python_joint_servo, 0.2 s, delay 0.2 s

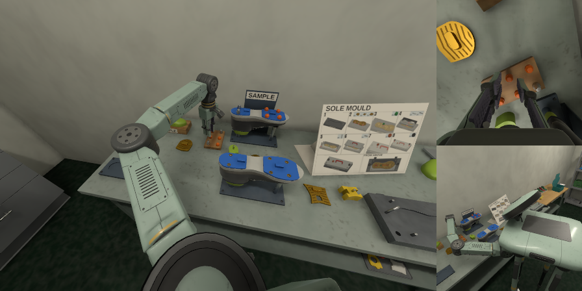R joints -29 95 84 75 87 96 93, 828 -96 865, 0 0 -100, 65 -76 0, 30. Torso joints 617. Base. Head -12 45. Camera 236 -17 1349, 69 -15 -71, -21 -98 0
arm.servo_j([-0.501, 1.652, 1.474, 1.313, 1.516, 1.681, 1.620])
arm.gripper.move(0.030)
torso.move(0.617)
base.move(0.000, 0.000, 0.000)
head.move(-0.208, 0.785)

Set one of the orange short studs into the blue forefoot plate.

arm.servo_j([-0.500, 1.637, 1.487, 1.319, 1.527, 1.668, 1.620])
head.move(-0.211, 0.784)
